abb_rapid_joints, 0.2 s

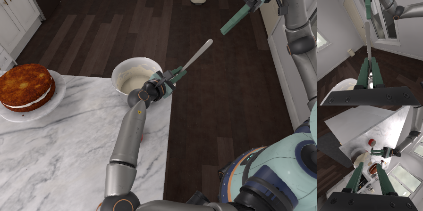R joints 100 35 -39 75 -71 102 -138, 469 -135 373, 19 74 -64, -34 66 67, 40. L joints -63 133 73 97 -13 34 -83, 499 22 256, 21 -94 -28, -94 -11 -32, 8. Torso joints 309. Camera 153 387 791, 44 -33 -84, -63 -78 -3
T_ROB_R: MoveAbsJ [100.5,34.7,-38.9,74.7,-70.8,101.7,-138.4], vmax, fine, tool0;
T_ROB_R: g_MoveTo 40.0;
T_ROB_L: MoveAbsJ [-63.3,133.4,72.6,96.9,-12.7,34.1,-83.2], vmax, fine, tool0;
T_ROB_L: g_MoveTo 8.3;
Set_torso [309.0];

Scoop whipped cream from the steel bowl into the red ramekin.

T_ROB_R: MoveAbsJ [100.3,34.8,-38.9,74.9,-70.8,101.7,-138.4], vmax, fine, tool0;
T_ROB_L: MoveAbsJ [-65.4,134.0,73.8,96.4,-9.7,33.7,-90.2], vmax, fine, tool0;
T_ROB_L: g_MoveTo 0.0;
Set_torso [309.9];
